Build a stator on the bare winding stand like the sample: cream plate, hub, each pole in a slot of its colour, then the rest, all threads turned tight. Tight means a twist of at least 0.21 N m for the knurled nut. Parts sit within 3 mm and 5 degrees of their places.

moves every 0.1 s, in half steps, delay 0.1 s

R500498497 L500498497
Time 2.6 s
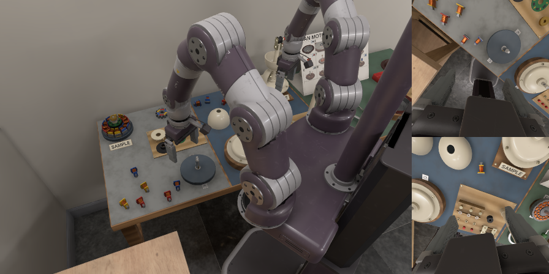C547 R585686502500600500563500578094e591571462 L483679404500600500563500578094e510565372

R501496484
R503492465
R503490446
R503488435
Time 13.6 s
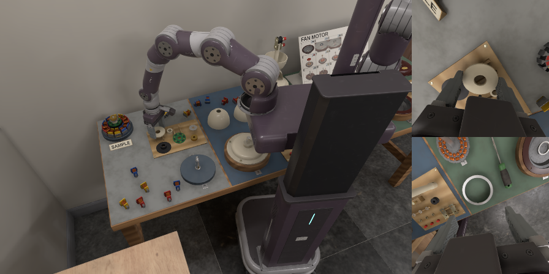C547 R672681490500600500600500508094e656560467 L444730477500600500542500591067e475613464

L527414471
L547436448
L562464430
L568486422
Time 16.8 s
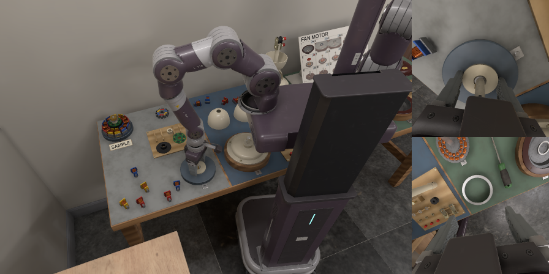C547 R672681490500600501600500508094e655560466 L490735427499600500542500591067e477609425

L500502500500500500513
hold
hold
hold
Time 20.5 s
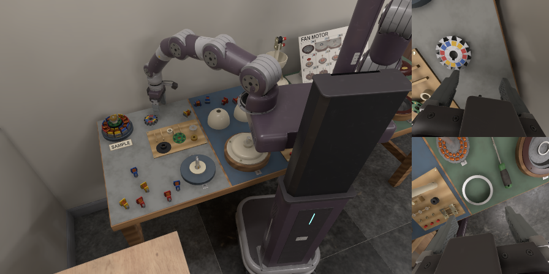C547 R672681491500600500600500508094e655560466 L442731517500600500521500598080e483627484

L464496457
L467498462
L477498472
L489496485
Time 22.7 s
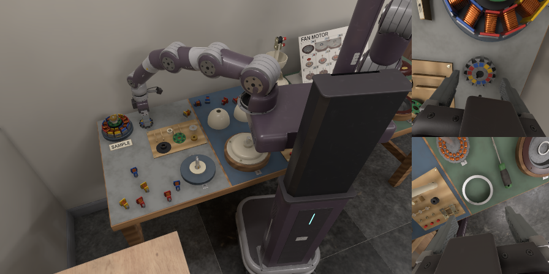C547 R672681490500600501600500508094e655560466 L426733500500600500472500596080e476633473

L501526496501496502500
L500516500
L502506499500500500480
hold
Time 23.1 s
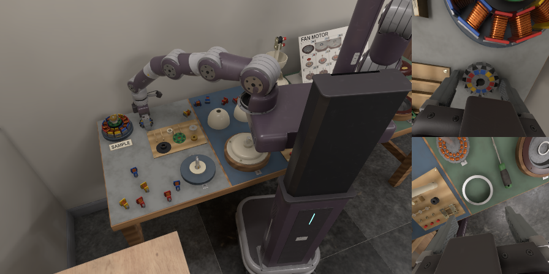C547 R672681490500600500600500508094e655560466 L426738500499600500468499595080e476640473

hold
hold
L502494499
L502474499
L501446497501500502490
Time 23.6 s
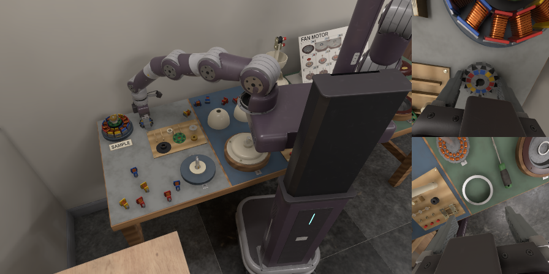C547 R672681490500600500600500508094e655560466 L426738500500600500468500595067e476640473

L501412497501502502500
L509392489500504500500
L532402463499516498500
L561430433499528498500
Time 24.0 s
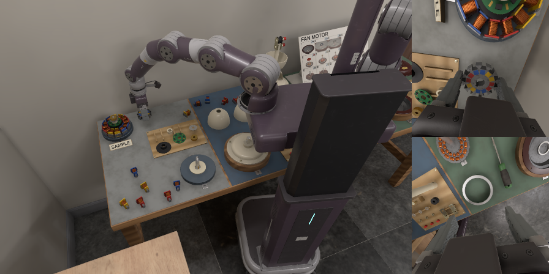C547 R672681490500600500600500508094e655560466 L427721499498600501471499596067e475623473

L580462408499538498500
L590482399499544498500
L594494393497546499500
L594496393497546499500
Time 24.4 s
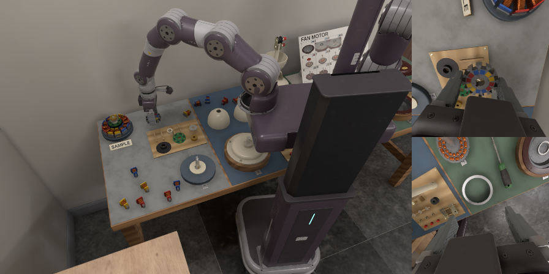C547 R672681490500600500600500508094e655560466 L443715480499600501499499600067e479601465

L595496395497546499500
L595498395499546498500
L595498395499546498500
L593496396499544498500
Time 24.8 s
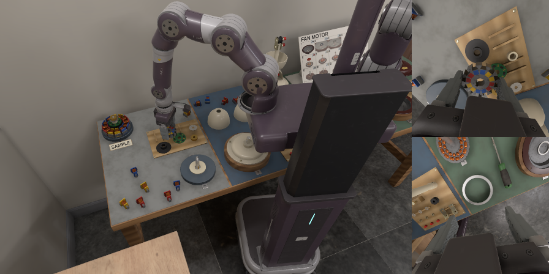C547 R672681490500600500600500508094e655560466 L462715458499600501532500595067e482591454

L588496399498542501500
L582498407500540500500
L567498431499532498500
L543496455497522499500
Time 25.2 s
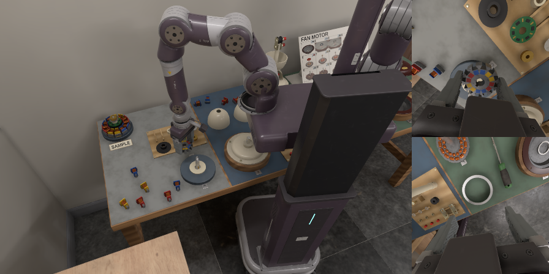C547 R672681490500600501600500508094e655560466 L480715438499600501558500581067e484588439

L522496476
hold
hold
hold
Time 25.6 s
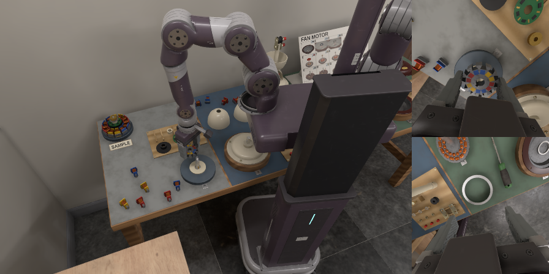C547 R672681490500600501600500508094e655560466 L484715433499600500563501577067e486588433

hold
hold
hold
L500498500
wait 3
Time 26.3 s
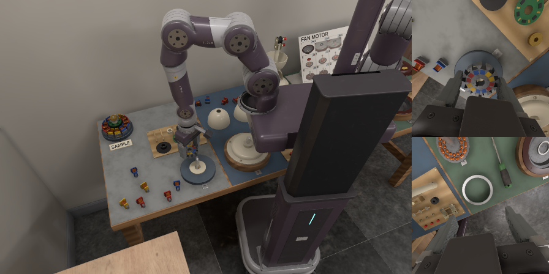C547 R672681490500600501600500508094e655560466 L483715433499600500563501577067e486588433

L517496488
L532498475500502500500
L539506471
L532516475500500500500
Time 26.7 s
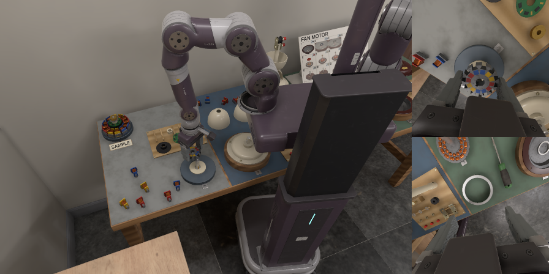C547 R672681490500600501600500508094e655560466 L487716430499600500564501577067e486588430

L521524485
L511536495
L500528500
L501522502
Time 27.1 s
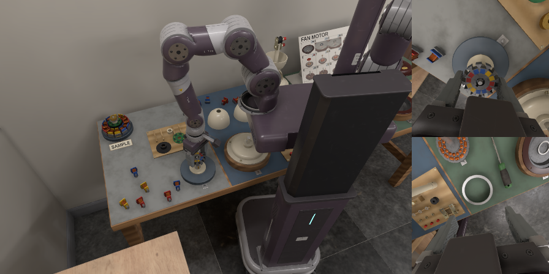C547 R672681490500600501600500508094e655560466 L491721427499600500564500577067e484594426

L500530500
L501540502
L499540503
L499526503
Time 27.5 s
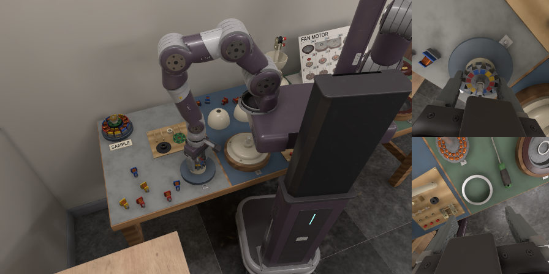C547 R672681490500600501600500508094e655560466 L491729427499600500564501577067e482601426

L499518503
L499516503
L499510503
hold
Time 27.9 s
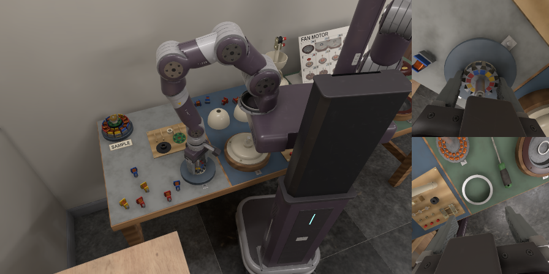C547 R672681490500600501600500508094e655560466 L491733427499600500564501577067e480607426

hold
L501484502
L501466502
L501452502
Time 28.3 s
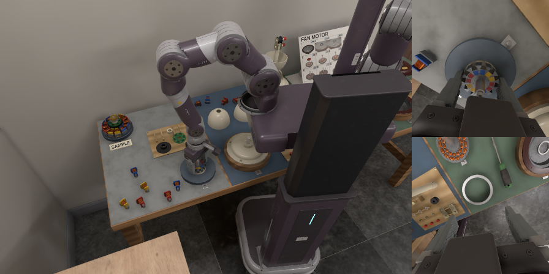C547 R672681490500600501600500508094e655560466 L491731427499600500564501577067e480606426

L501448502
L501448502
L499450503
L490454509
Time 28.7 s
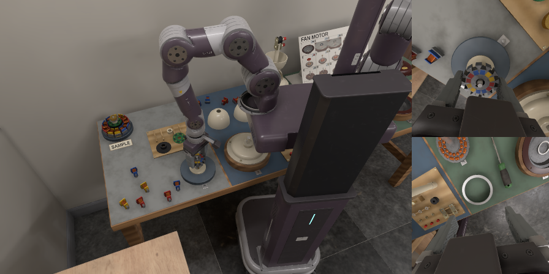C547 R672681490500600501600500508094e655560466 L491721427499600500564501577067e484596426

L478462517
L465478528
L454488533
L474498523
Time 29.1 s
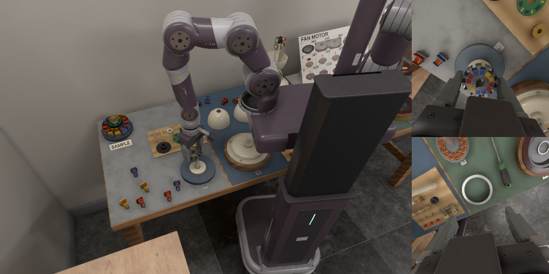C547 R672681490500600501600500508094e655560466 L486715431499600500564501577067e486588431

hold
hold
L504496499
L506496498
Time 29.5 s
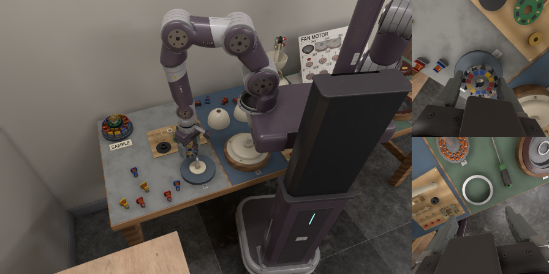C547 R672681490500600501600500508094e655560466 L483715433499600500564501577067e486588433

L517498488
L529500478
L534508475500502500500
L528516477
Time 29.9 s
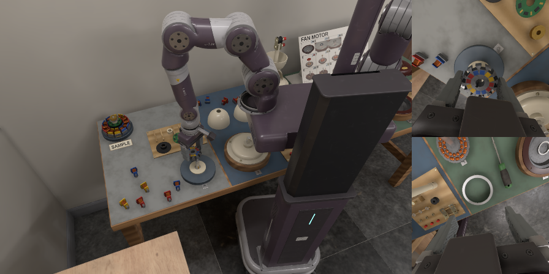C547 R672681490500600500600500508094e655560466 L487716430499600500564501577067e486588430

L521524485
L511534495
L500526500
L501522502
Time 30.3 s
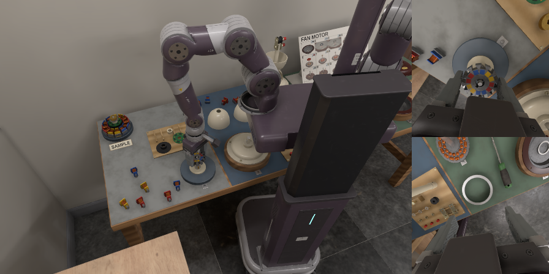C547 R672681490500600501600500508094e655560466 L490721428499600500565501576067e485594426

L503530501
L500544500
L501544502
L499526503
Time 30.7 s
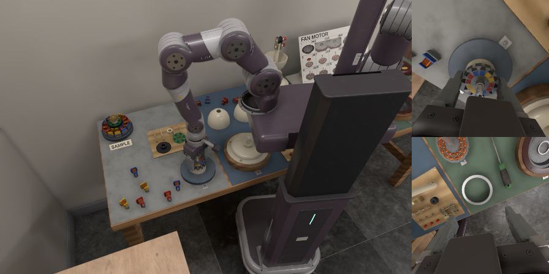C547 R672681490500600501600500508094e655560466 L490729427499600500564501576067e482601426

L501516502
L499516503
hold
L500502500
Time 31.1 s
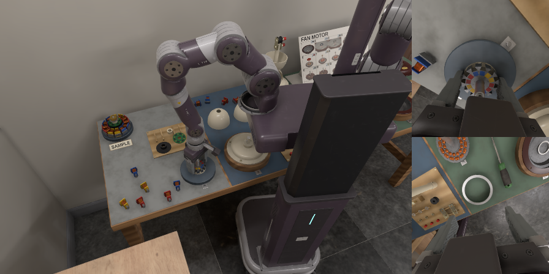C547 R672681490500600501600500508094e655560466 L490733428499600500564501576067e480606426

hold
hold
L501486502
L501468502
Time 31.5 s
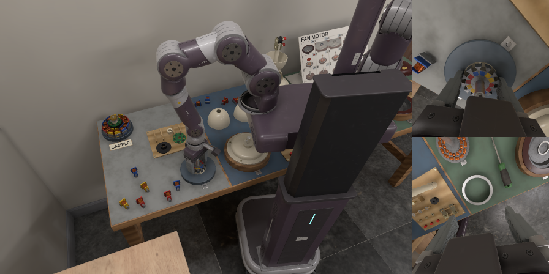C547 R672681490500600501600500508094e655560466 L490732428499600500564501576067e480606426

L501452502
L501448502
L501448502
L499450503
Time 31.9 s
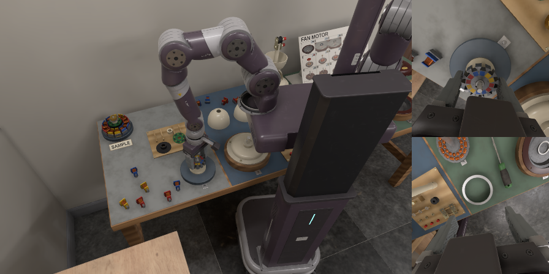C547 R672681490500600501600500508094e655560466 L490724428499600500565501576067e483598426

L490454509
L482462516
L468478525
L455490531
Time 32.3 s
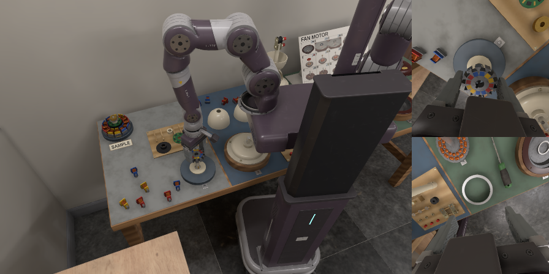C547 R672681490500600501600500508094e655560466 L488715429500600500564501577067e486589429

L476498522
L492498509
L500496500
hold
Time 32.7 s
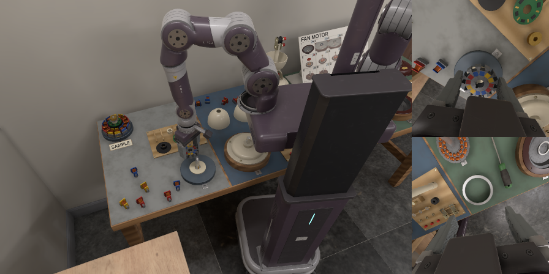C547 R672681490500600500600500508094e655560466 L483715433499600500565501576067e486588433

hold
hold
L515496489
L530498476
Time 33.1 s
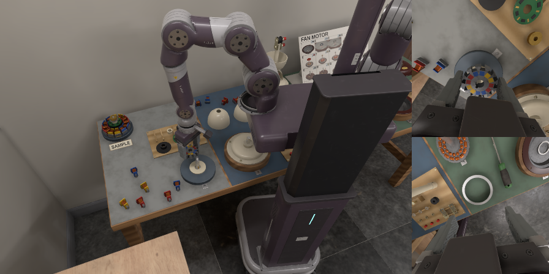C547 R672681490500600501600500508094e655560466 L484715433499600500565501576067e486588433

L533508473
L527520479
L518526490
L510534497
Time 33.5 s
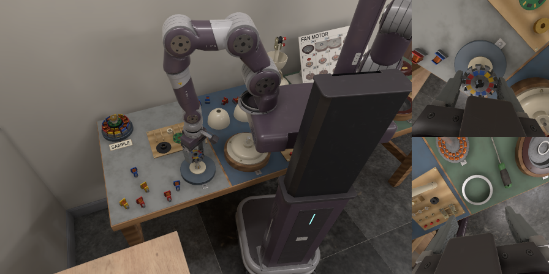C547 R672681490500600501600500508094e655560466 L490718428499600500564500576067e486590428

L500524500
L502522499
L500528500
L500546500
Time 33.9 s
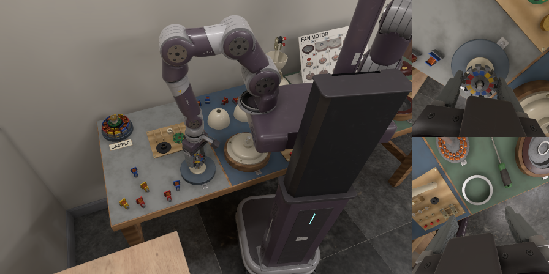C547 R672681490500600501600500508094e655560466 L490723428498600500564501576067e484596427

L499540503
L499524503
L498516501
L498516501
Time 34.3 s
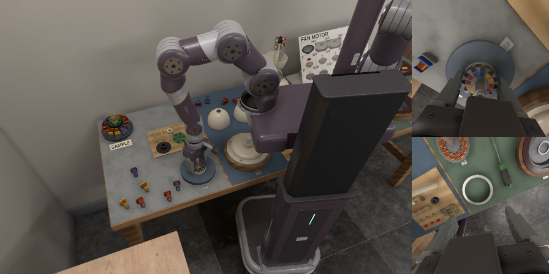C547 R672681490500600501600500508094e655560466 L490731428499600500564500576067e481604427

hold
hold
L501502502
hold
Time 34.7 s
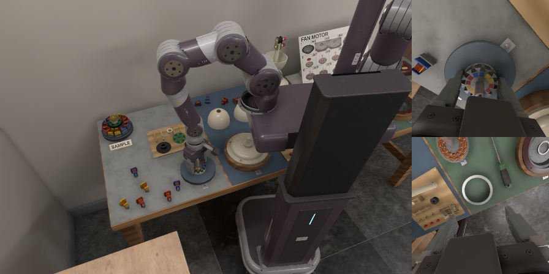C547 R672681490500600501600500508094e655560466 L490732428499600500565501576067e480606426

L501500502
L500486500
L500468500
L501454502
L501448502
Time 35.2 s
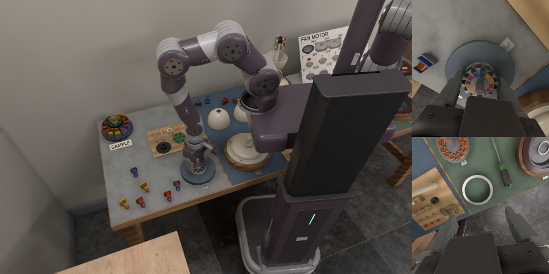C547 R672681490500600501600500508094e655560466 L490730428499600500564501576067e481604426

L500448500
L499452503
L492456507
L483462514
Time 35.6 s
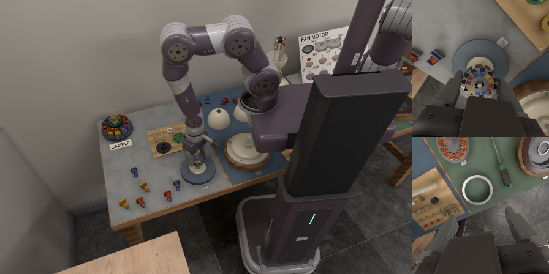C547 R672681490500600501600500508094e655560466 L490720428499600500564501576067e485593427

L472476523
L457488530
L476498522
hold
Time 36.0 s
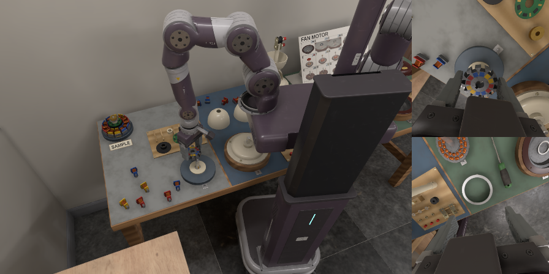C547 R672681490500600501600500508094e655560466 L485715432499600500564501576067e486588432

hold
hold
hold
hold
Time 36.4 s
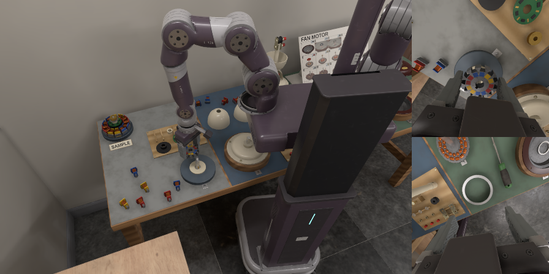C547 R672681490500600501600500508094e655560466 L484715433499600500564501576067e486588433

L515496489
L528498477
L533508473
L527518479
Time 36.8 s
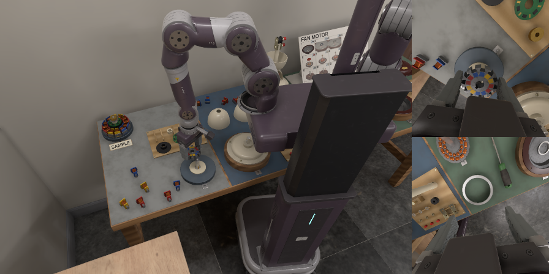C547 R672681490500600500600500508094e655560466 L486715431499600500565501576067e487588430

L515522489
L508530498
L500524500
L501522502500502500500
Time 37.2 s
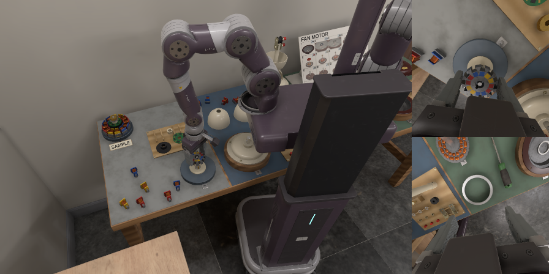C547 R672681490500600501600500508094e655560466 L490720428499600500564501576067e485593427

L500530500
L500538500
L500538500
L501524502
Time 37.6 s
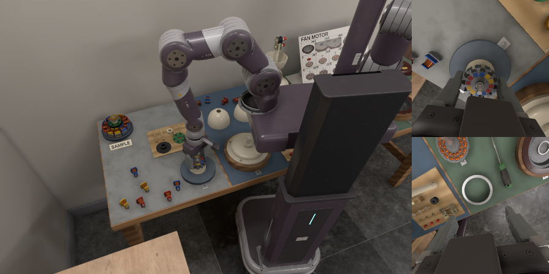C547 R672681490500600501600500508094e655560466 L490727428498600500565501576067e482601427

L500516500
L500514500
L500508500
hold
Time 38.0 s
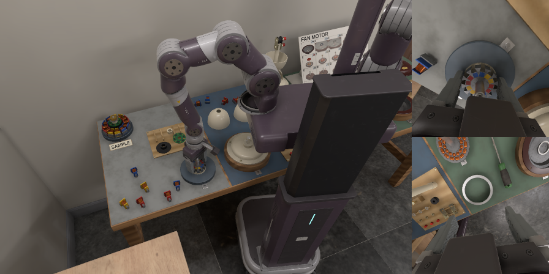C547 R672681490500600501600500508094e655560466 L490732428499600500565500576067e480606426

hold
L501500502500500500512
hold
hold
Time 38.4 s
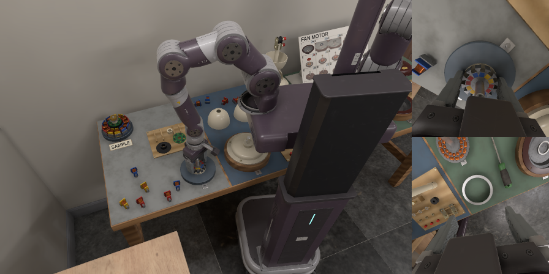C547 R672681490500600501600500508094e655560466 L490732428499600500565501576075e480606426

L500500500
L500486500
L502462499
L502434499
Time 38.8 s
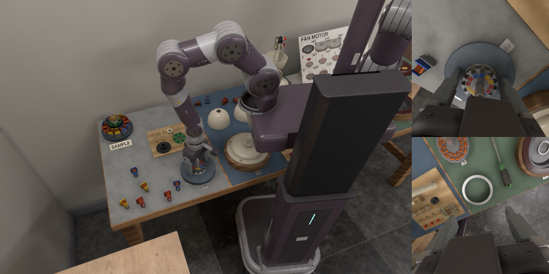C547 R672681490500600501600500508094e655560466 L489732428499600500565501576079e481605426

L502412499
L509420529
L522456579499502498500
L531486620499502498460
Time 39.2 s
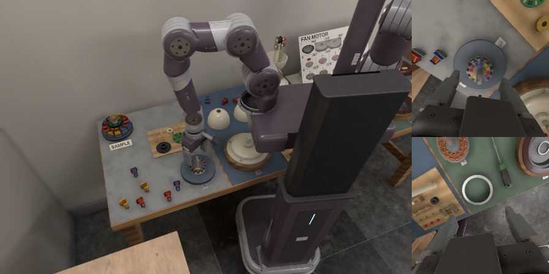C547 R672681490500600501600500508094e655560466 L490716430498600500565501576079e487590429

L536496635499502498460
L538498637502504499460
L538500635502504499475
L537500633502504499500
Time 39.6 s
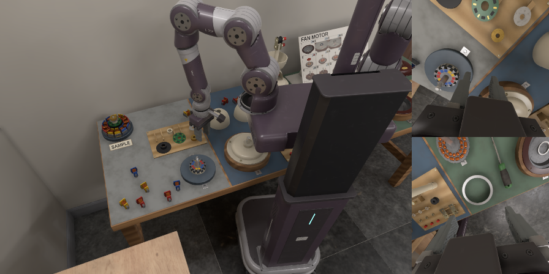C547 R672681490500600501600500508094e655560466 L497715457499600499567501575030e493588459

L538498635502504499500
L536498635504504499500
L534500636504504499500
Re501500502 L534500636e567512554
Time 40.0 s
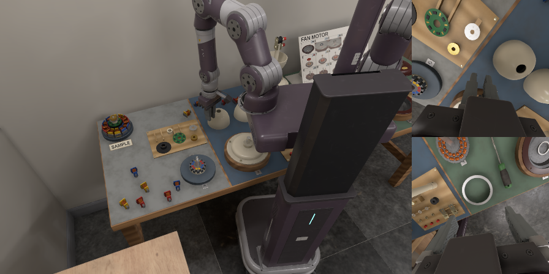C547 R672681490500600501600500508094e655560466 L505715485499600499568501573015e508588482

L534498636501504502500
L535496640503504501500
L538500637504504499500
L534518623
